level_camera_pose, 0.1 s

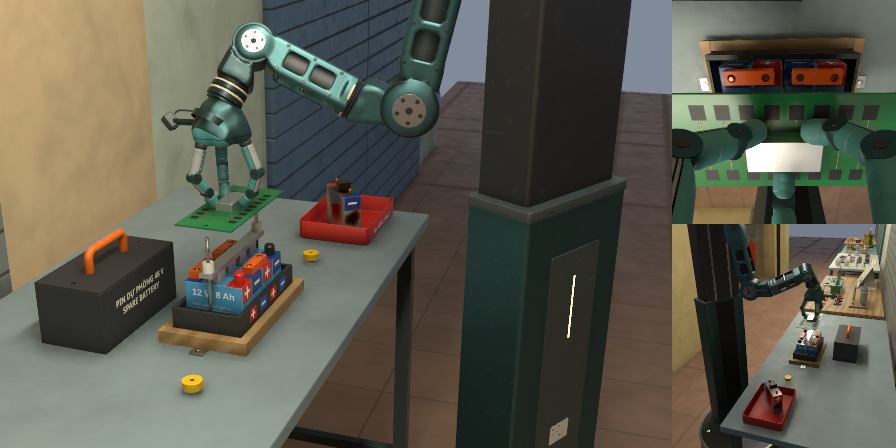R -177 461 1374, 3 100 -1, 76 -1 66, 35, tips 0 -24 151, 21 12 151, -26 15 153. Base. Camera 1450, 0 35 94, 100 0 0
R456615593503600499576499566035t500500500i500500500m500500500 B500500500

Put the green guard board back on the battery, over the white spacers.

R456616593503600499575499566021t500505498i493496497m511493496
